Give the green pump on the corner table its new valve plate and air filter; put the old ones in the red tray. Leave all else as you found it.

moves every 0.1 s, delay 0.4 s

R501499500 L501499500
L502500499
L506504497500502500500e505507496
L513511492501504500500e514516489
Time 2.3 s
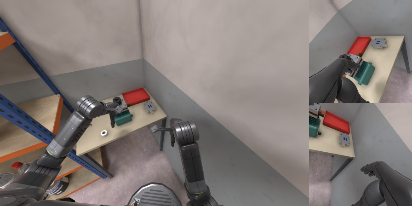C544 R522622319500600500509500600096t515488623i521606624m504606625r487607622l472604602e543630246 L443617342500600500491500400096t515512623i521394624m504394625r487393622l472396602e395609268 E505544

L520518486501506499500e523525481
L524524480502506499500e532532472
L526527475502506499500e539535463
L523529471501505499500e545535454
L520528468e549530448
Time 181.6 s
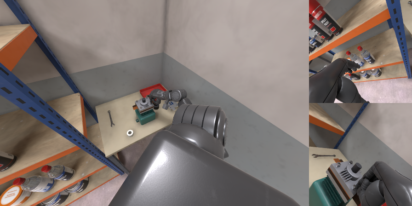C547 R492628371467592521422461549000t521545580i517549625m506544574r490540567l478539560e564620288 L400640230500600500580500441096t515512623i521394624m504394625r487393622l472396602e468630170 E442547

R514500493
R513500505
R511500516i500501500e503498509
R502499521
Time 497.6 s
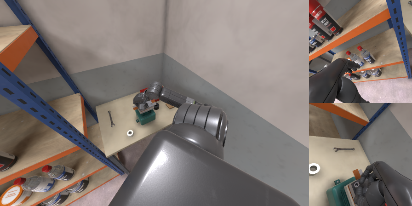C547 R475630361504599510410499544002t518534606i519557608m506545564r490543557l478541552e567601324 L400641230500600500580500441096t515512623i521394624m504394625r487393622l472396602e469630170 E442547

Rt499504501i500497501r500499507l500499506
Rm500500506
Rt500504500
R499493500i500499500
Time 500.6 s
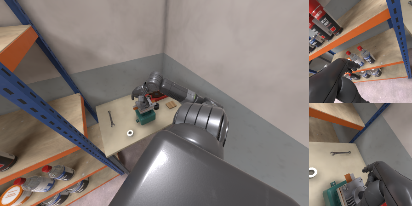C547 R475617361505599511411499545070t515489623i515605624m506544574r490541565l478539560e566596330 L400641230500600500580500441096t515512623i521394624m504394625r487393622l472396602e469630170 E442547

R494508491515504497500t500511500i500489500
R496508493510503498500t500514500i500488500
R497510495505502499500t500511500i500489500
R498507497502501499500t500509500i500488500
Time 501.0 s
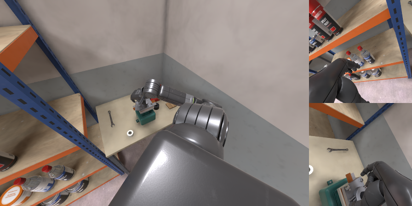C547 R474620358510596527413496548045t515506624i515589625m506544574r490541565l478539560e565598329 L400641230500600500580500441096t515512623i521394624m504394625r487393622l472396602e469630170 E442547

Rt500508500i500490500
Rt500502499i500496499l501500499
Ri500498500l501500500
Rt500499500
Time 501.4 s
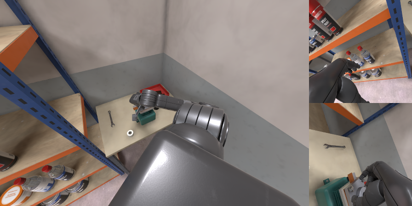C547 R473623356513592536414492551022t515521625i515573626m507544574r490541565l478539560e563601328 L400641230500600500580500441096t515512623i521394624m504394625r487393622l472396602e469630170 E442547

Rt500504500i500495500m500500499l500500499
Rt500500501i500498500m499500500l500499500
Rt500501500i500498500l500500501
Rt500505499i500495499m500500499r500500499l500500499
Rt500502500i499500500m500500501r500500501l500501500
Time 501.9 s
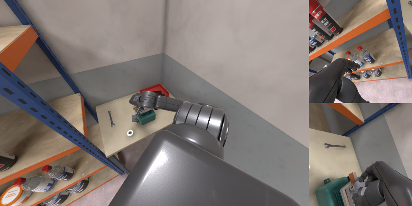C547 R473623356513592536414492551018t515523624i515568625m507544574r490541565l479539559e563601327 L400641230500600500580500441096t515512623i521394624m504394625r487393622l472396602e469630170 E442547

Ri500501500
hold
hold
R497504501499501498500t500501500
R496508502498502497500
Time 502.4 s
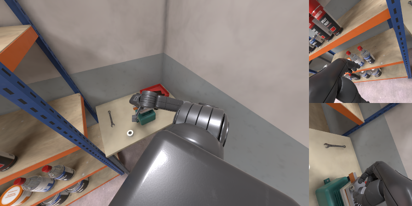C547 R473623356513592536414492551014t515526624i515567625m506544574r490541566l478539559e563601328 L400641230500600500580500441096t515512623i521394624m504394625r487393622l472396602e469630170 E442547

R496510502
R498508501
R499507500
R499506499
R499504499
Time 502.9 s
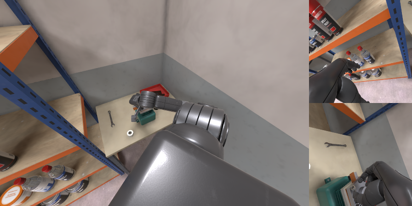C547 R473626357516593534415495552014t515527624i515567625m506544575r490541566l478540560e561602328 L400641230500600500580500441096t515512623i521394624m504394625r487393622l472396602e469630170 E442547

hold
hold
hold
R498499500
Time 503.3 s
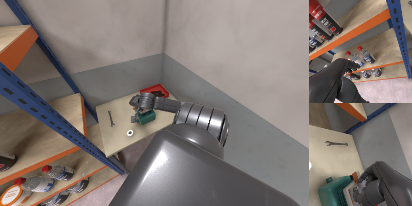C547 R473629357516593534415495552014t515527624i515567625m506544575r490541566l478540560e562603327 L400641230500600500580500441096t515512623i521394624m504394625r487393622l472396602e469630170 E442547

Rt500503500i499498500
Rt500505500i500496500
Rt500505500i500495500
Rt500505500i500495500
Rt500504500i500495500
Rt500504500i500495500
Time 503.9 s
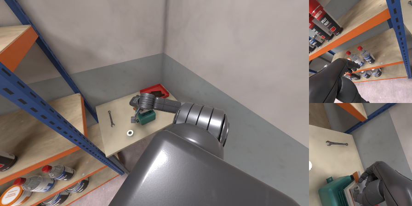C547 R473628357516593534415495552012t515528624i515566625m506544575r490541566l478540560e562603327 L400641230500600500580500441096t515512623i521394624m504394625r487393622l472396602e469630170 E442547

Ri500498500
Rt501504498i501496498m500500499r500500499
Rt501507497i501493497m500500497r500500497l501500497
hold
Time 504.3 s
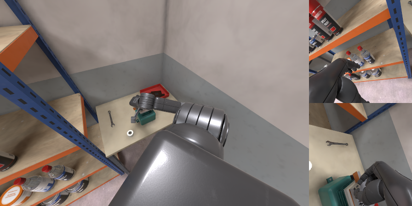C547 R473628357516593534415495552004t515534625i515561626m506544575r490541566l478540560e562603327 L400641230500600500580500441096t515512623i521394624m504394625r487393622l472396602e469630170 E442547

Rt501507498i501493498m500500497r500500497
Rm500500497r500500497l500500498
Rm500500497l500500498
Rm500500497r500500497l500500498
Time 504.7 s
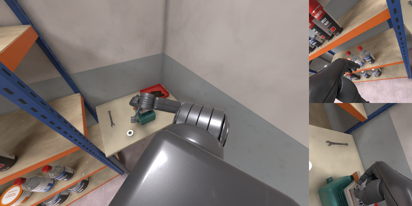C547 R473628357516593534415495552001t515535624i516559625m506544572r490541564l479540557e562603327 L400641230500600500580500441096t515512623i521394624m504394625r487393622l472396602e469630170 E442547

Rm500500497r500500497l501501498
hold
Rt500503499i500497499m500500499r500500499l500500499
Rt501500500i500500501m500500502r500500502l500499501
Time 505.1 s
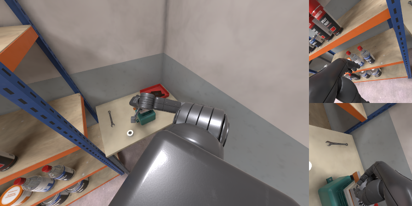C547 R473628357516593534415495552001t515536624i516558625m506544568r490540560l479540554e562603327 L400641230500600500580500441096t515512623i521394624m504394625r487393622l472396602e469630170 E442547

Rt500499500i500501500m500500502r500500502
Rt500498500i500501500
Rt500498500i500502499
Rt500497500i499503500
Rt500497500i499503500
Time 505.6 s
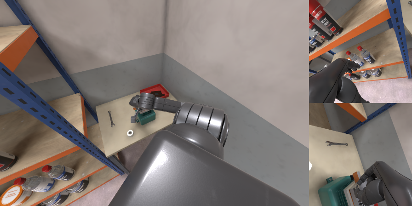C547 R473628357516593534415495552003t515534624i516560625m506544569r490540561l479539555e562603327 L400641230500600500580500441096t515512623i521394624m504394625r487393622l472396602e469630170 E442547

Ri500502500
Rt501498500i500502500m500500502r500500502l500500502
Rt501498500i500502500r500500503
R498500500m500500502r500501503
R497501500m500500502r500500502l500500502
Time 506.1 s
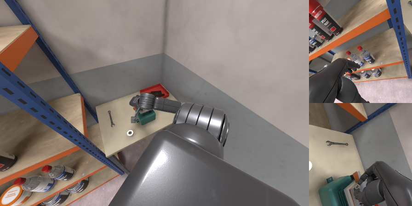C547 R473629357516593534415495552008t515530624i516563625m506544570r490540561l479539555e562603327 L400641230500600500580500441096t515512623i521394624m504394625r487393622l472396602e469630170 E442547

R497502500t500499501m500500502r500500502
hold
Ri500501500m500500501l501500502
R499499500m500499501r500500501
hold
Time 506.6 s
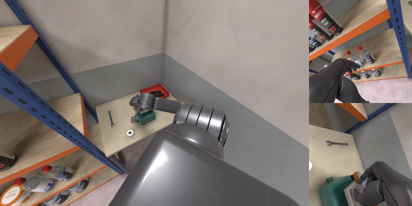C547 R472629357516593534415495552011t515529624i515564625m506544572r490540565l478539558e561603327 L400641230500600500580500441096t515512623i521394624m504394625r487393622l472396602e469630170 E442547

hold
R499499500
R500499500t500501499i500499500
Rt500501500i500497501
hold
Ri500496500
Ri501493500
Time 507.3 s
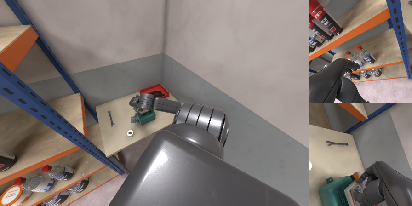C547 R473629357516593534415495552011t515528625i516565625m506543574r490540566l479539560e562603327 L400641230500600500580500441096t515512623i521394624m504394625r487393622l472396602e469630170 E442547

Rt500499500
Ri501494500
Ri500493500
Rt500503499i500495499
